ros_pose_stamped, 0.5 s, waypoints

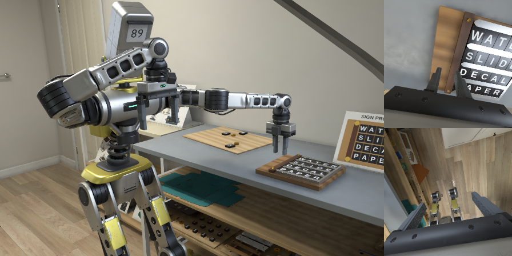R 386 -120 307, 0 0 -100, 0 -100 0, 110. L 459 455 83, 0 0 -100, 100 -3 0, 32. Base. Camera 1120 -726 519, -68 69 -24, 72 70 -4
right_pose: {position: {x: 0.3857, y: -0.1200, z: 0.3068}, orientation: {x: -1.000, y: 0.001, z: 0.000, w: 0.000}}
right_gripper: {position: 0.1100}
left_pose: {position: {x: 0.4593, y: 0.4554, z: 0.0828}, orientation: {x: 0.716, y: 0.698, z: 0.000, w: 0.002}}
left_gripper: {position: 0.0319}
base: {forward: 0.0000, left: 0.0000, turn_left: 0.000}

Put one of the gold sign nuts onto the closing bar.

right_pose: {position: {x: 0.3855, y: -0.1200, z: 0.3069}, orientation: {x: -1.000, y: 0.001, z: 0.000, w: 0.000}}
left_pose: {position: {x: 0.2951, y: 0.5314, z: 0.0839}, orientation: {x: 0.741, y: 0.671, z: 0.000, w: -0.001}}
base: {forward: -0.0001, left: 0.0000, turn_left: 0.000}
